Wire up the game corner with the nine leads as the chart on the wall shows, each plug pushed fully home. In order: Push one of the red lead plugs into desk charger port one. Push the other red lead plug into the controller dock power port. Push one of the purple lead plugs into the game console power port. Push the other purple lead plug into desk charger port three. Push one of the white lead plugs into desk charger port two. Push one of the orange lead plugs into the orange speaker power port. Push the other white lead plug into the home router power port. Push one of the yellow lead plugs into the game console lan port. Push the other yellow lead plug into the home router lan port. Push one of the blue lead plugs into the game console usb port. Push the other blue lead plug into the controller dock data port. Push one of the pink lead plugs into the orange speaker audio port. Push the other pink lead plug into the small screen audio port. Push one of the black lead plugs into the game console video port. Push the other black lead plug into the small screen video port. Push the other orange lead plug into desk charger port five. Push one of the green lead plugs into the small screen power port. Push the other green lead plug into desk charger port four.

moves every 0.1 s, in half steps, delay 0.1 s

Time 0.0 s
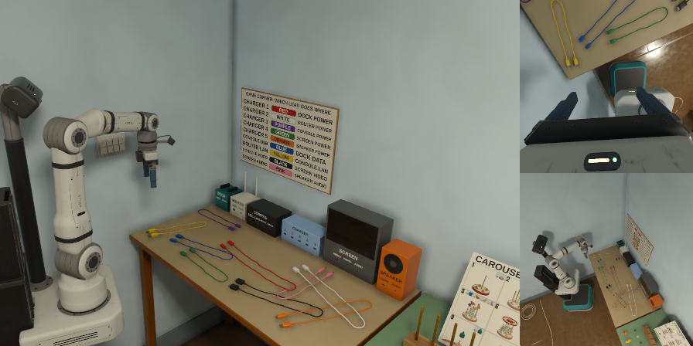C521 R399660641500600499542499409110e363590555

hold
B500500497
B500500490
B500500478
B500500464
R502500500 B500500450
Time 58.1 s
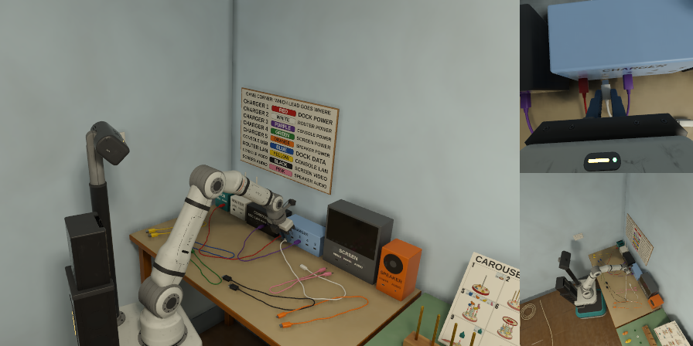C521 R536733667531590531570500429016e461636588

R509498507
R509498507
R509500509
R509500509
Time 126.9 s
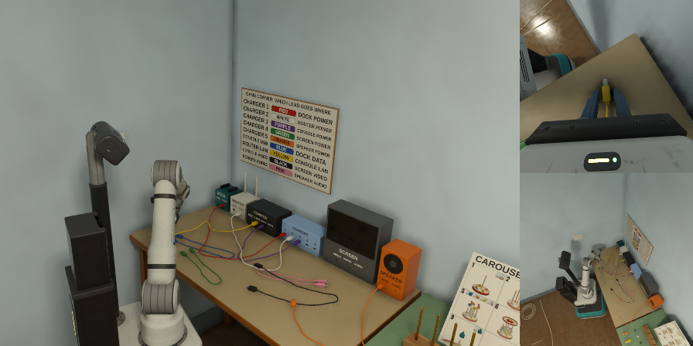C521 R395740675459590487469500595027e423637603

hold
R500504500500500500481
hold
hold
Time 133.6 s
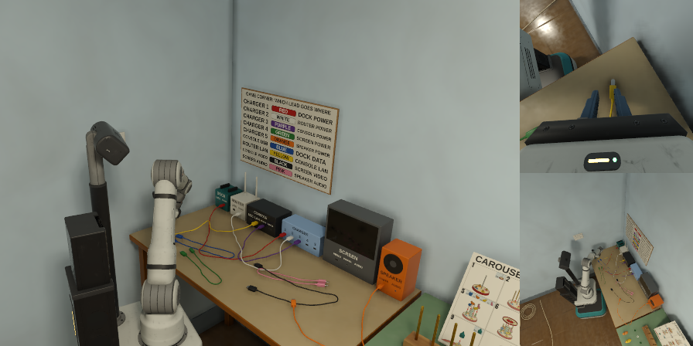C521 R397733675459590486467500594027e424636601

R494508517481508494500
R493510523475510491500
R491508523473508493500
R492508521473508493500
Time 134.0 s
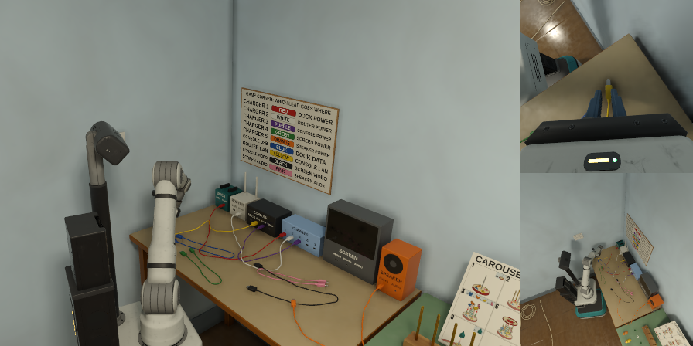C521 R396735679462589475473515595016e423642611

R494508519475510493500
R494508513
R498508504496502500500
R500506498
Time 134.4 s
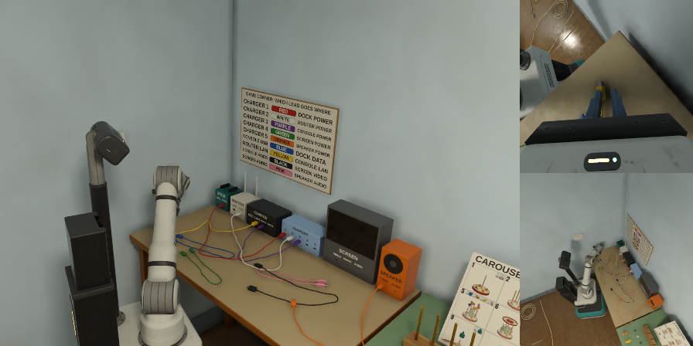C521 R394736682464586465478529593016e422648618

R502502496
R503498490
R504498482
R504498480
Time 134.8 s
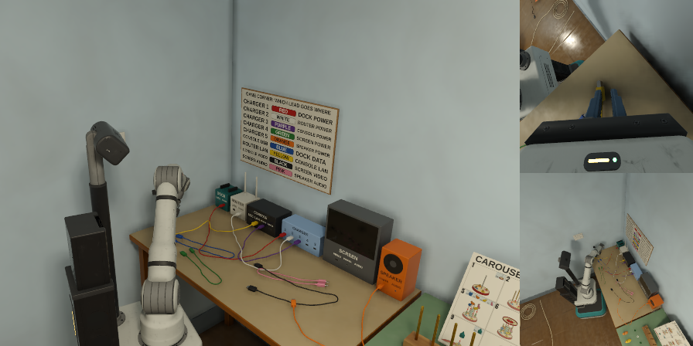C521 R395737681464586465478529593016e422647616

R504500480
R504502480
R504504482
R504504486
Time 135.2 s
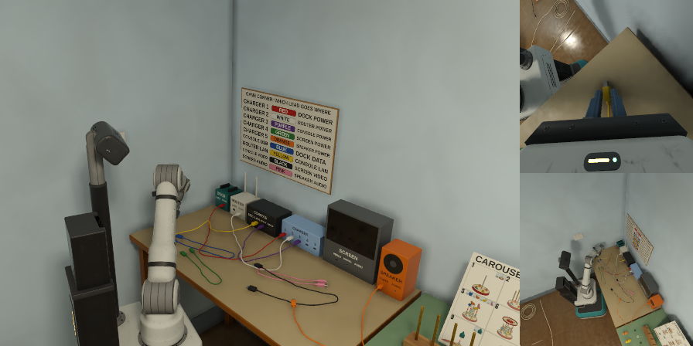C521 R396737677464586465478529593017e422644613

R503504490502500500500
R501504494516500504500
R500506498529500507500
R500510498535500508500
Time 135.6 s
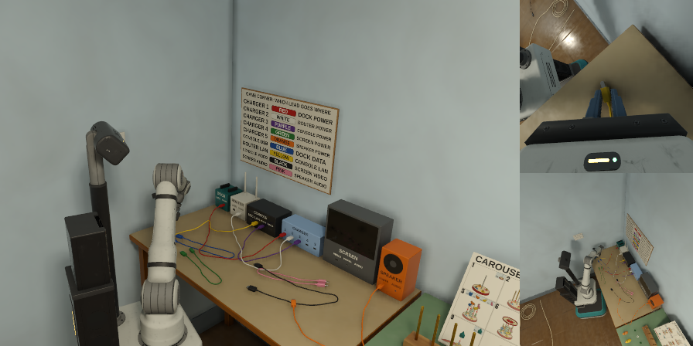C521 R396738675462588471478521595017e423640608

R502514500532500506500
R500510500522500504500
R500506500514500504492
hold
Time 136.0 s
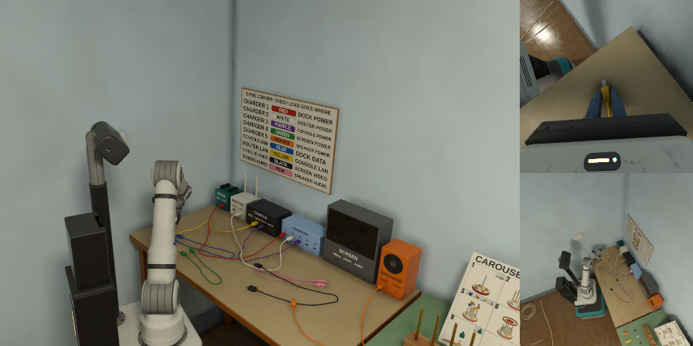C521 R396740675458590489477501597016e424636602

hold
hold
hold
hold
R498488504516498502490
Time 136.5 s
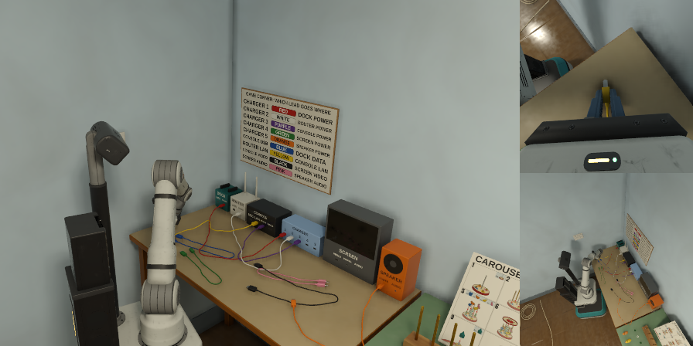C521 R396740675457590490477500597013e424636602

R497476508532498506500
R497472510545496511500
R497480512553494514500
R495488511556494517500
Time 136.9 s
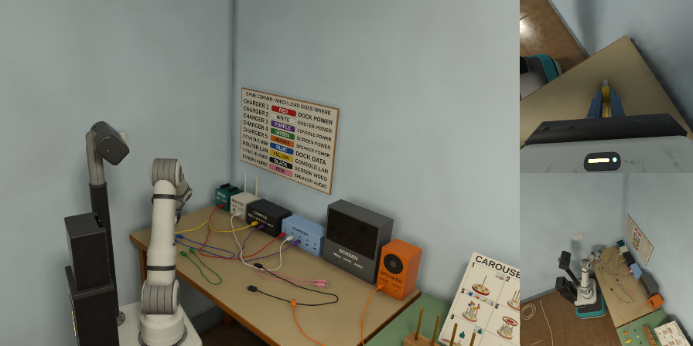C521 R396736677452587511475475593013e425631591

R495490509557496515500
R499494510543496511500
R499496506524498505500
hold
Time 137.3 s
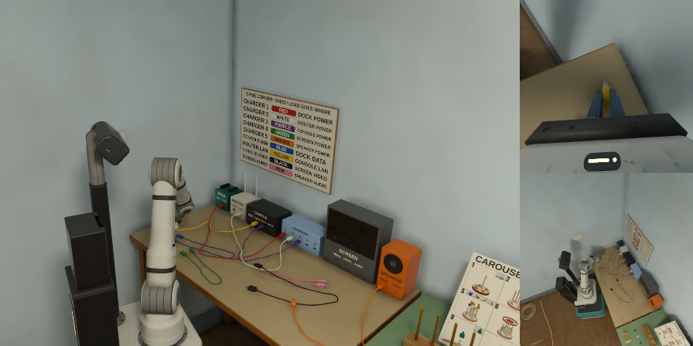C521 R395734679443574537476442578013e427629586

hold
hold
R500500500
R500502500498500500500
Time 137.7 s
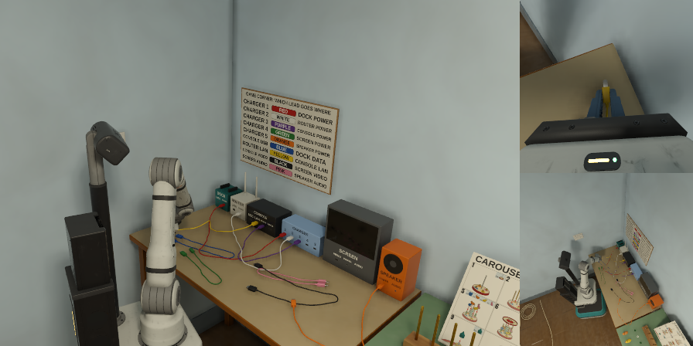C521 R395734679443573539476441577013e427629586

R498508502494500499500
R498516504492500499500
R498516504492500499500
R498512504494500499500
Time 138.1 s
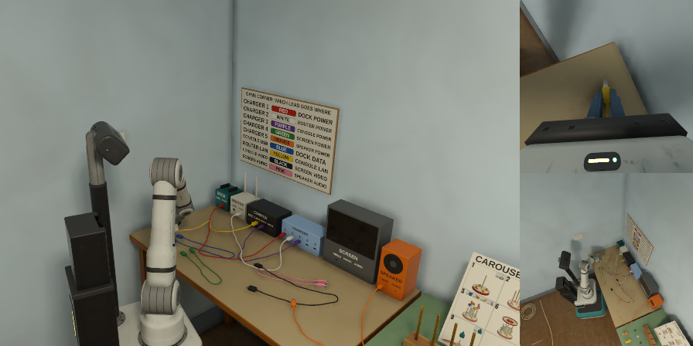C521 R394737679444575535476445580013e426630589

hold
hold
hold
R500500500500500500510
R500500500500500500508
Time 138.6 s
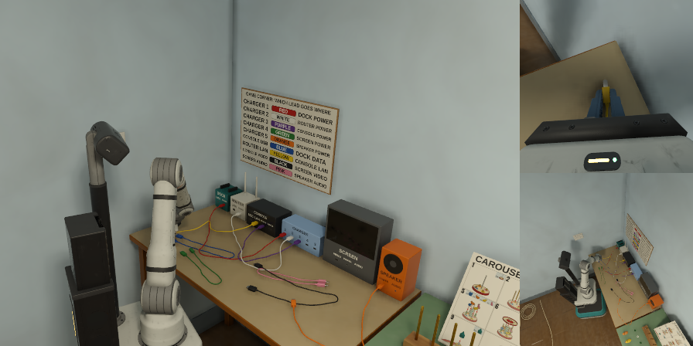C521 R394738680444576534476446581013e426630590

hold
hold
R502500496498500500506
R509490495490500497500
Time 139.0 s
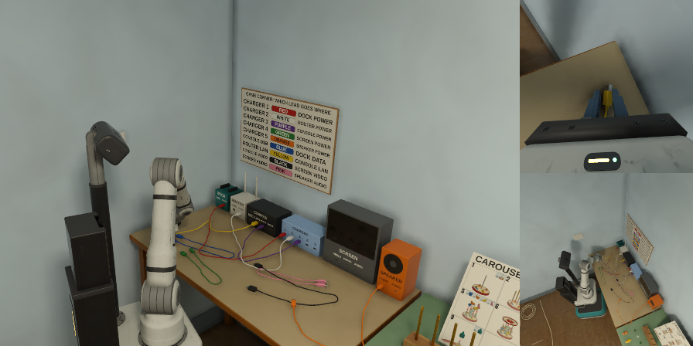C521 R394737680444576534476446581021e426630590

R513480493479498494500
R510482499465498490500
R504492504453500487500
R501496508449500484500
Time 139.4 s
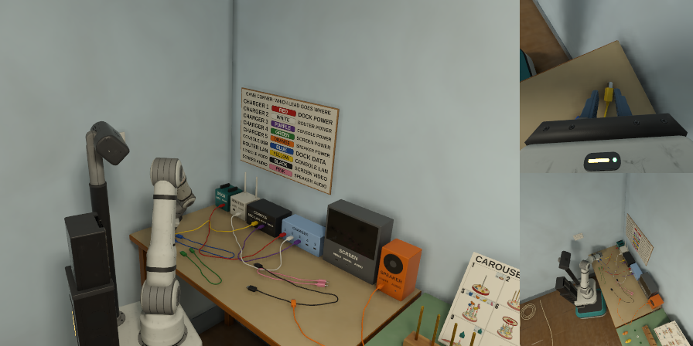C521 R396734679449585514472468591028e426632593

R501496506451500486500
R502496504461500489500
R502498502473500491500
R500496502485500494500
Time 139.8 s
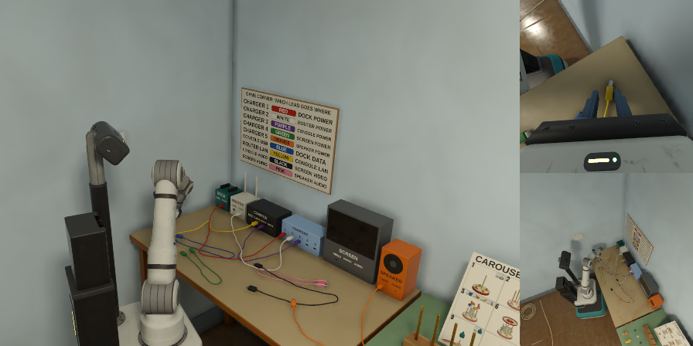C521 R397734680458590489471498596028e424637603

R498496500
hold
R500498500
hold
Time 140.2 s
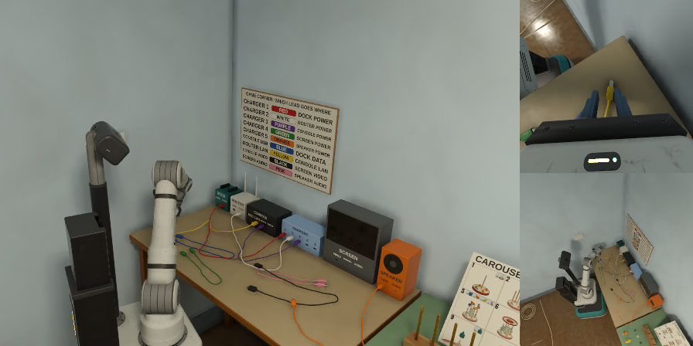C521 R396733680459590487471501596028e424638604

hold
R498504498514512504491
R496510496527524507500
R499510492535530508500
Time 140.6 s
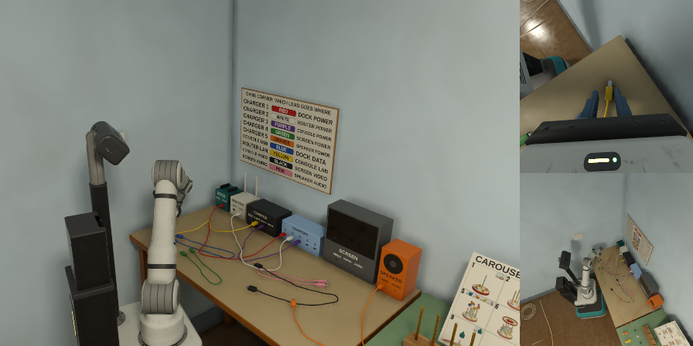C521 R396734680455590499479491597024e425635599

R501512494534530504500
R502510496520518500500
R502508498508506501500
R502508502
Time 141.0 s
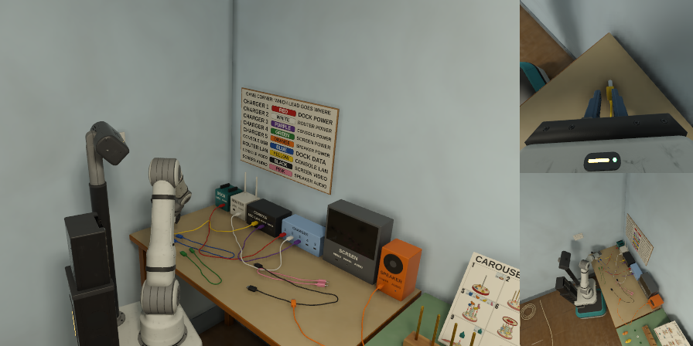C521 R396736679455587519493475597019e425631591

R500504502498500500500
R497500506
R499500510496500500500
R499502510494500499500
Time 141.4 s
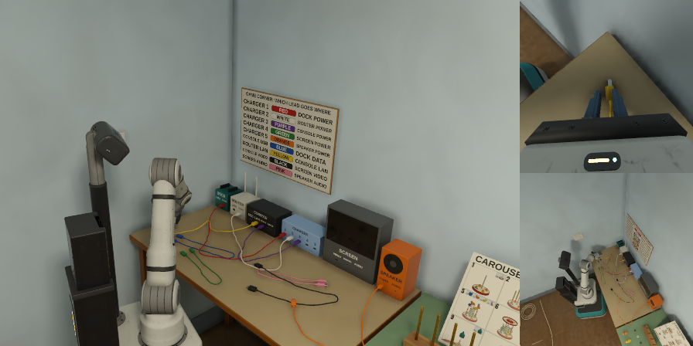C521 R396737680455587518493476597019e425631593

R499502510492500499500
R499502512488500499500
R499504512486500500500
R499504512484500500500
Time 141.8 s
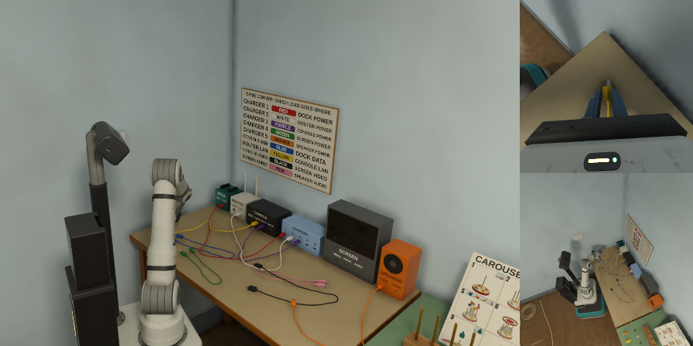C521 R396737683455589511493484598019e425634597

R499504510482500498500
R499506512482500498500
R499510512484500500500
R499510508490500501500
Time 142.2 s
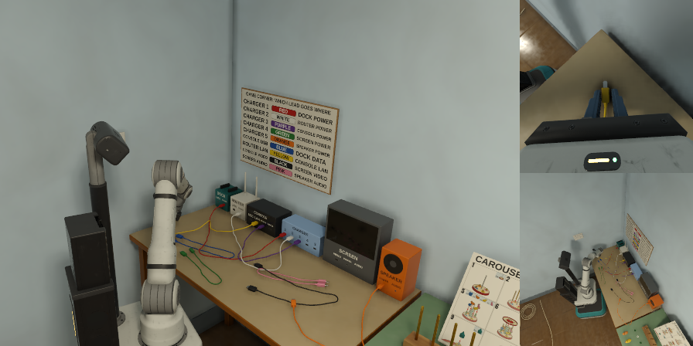C521 R396739685456590500493497600019e424638604

R500510502494500499500
R500506498
R500506500498500500488
hold
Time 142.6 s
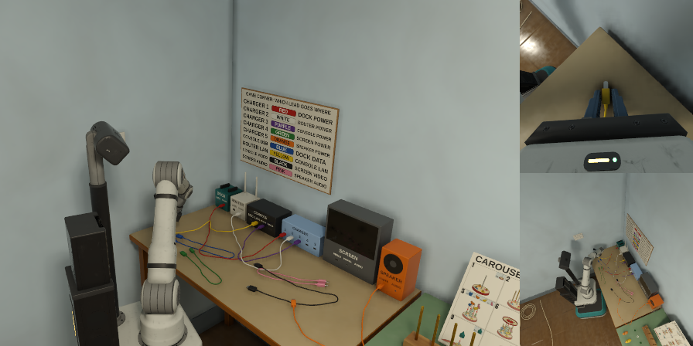C521 R396740685456590497493500600019e424639606

hold
hold
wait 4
R500502502500500500510
R500502502500500500506
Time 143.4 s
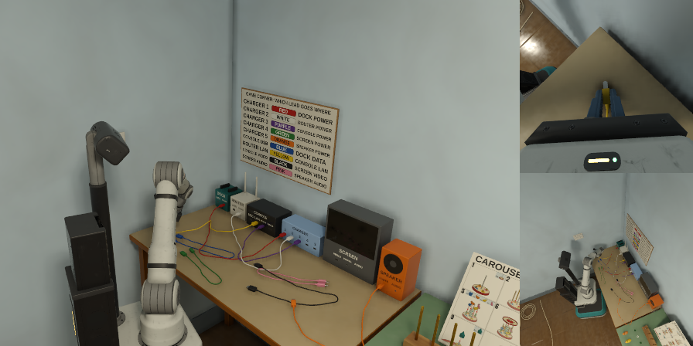C521 R396740685456590497493500600013e424639607

hold
R500502498
R500496498
R500486498
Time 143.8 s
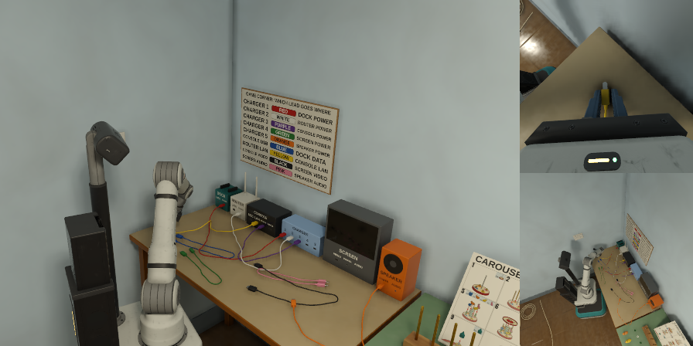C521 R396740685456590497493500600019e424639607

R500476498496500500500
R500474496486500498500
R500482502476500499500
R498492516468498498500
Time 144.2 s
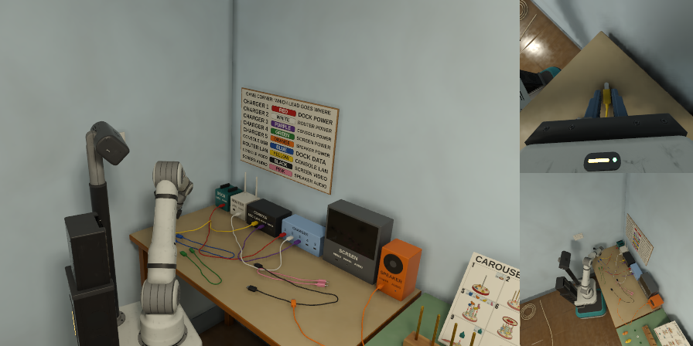C521 R396736685457590491493507600019e424640608

R500502520474500499500
R501508512486500498500
R500506500
R498506500
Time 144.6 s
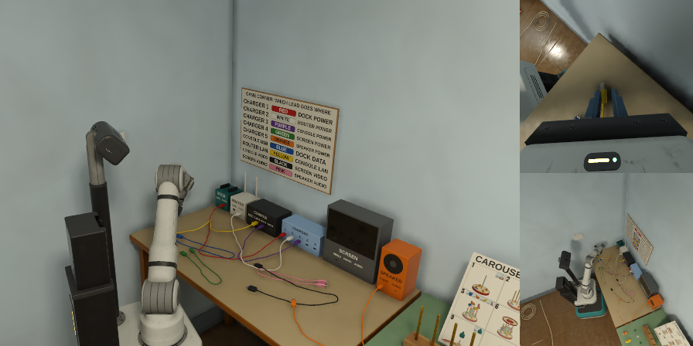C521 R396736688458588477493522597019e424646616

R500506500
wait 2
R500504500
hold
R500506500
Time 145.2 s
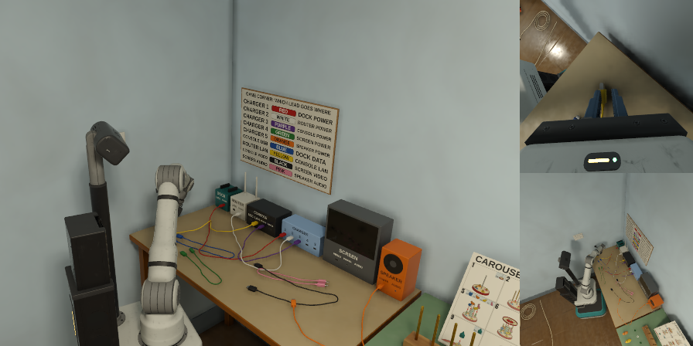C521 R396737688458588477493522597019e424646616

hold
R500504498500500500497
hold
hold
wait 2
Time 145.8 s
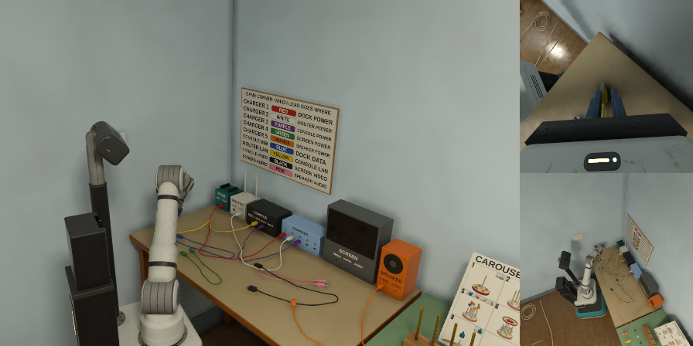C521 R396737687458588477493522597016e424646616

R500504498
R501504494
R501504490
R502506486
R502508486
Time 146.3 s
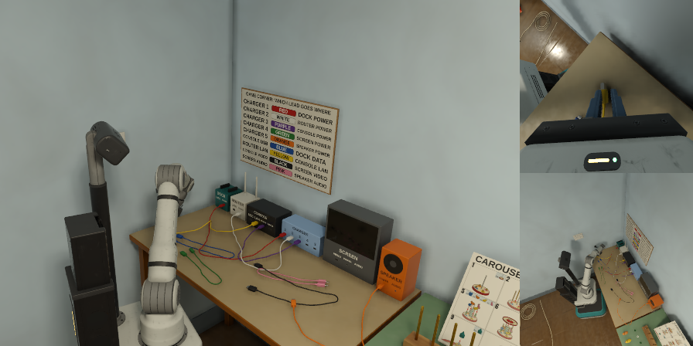C521 R396737686458588477493522597016e424645614

R501510488
R501510492502500500500
R501508492504500500500
R501508494504500498500
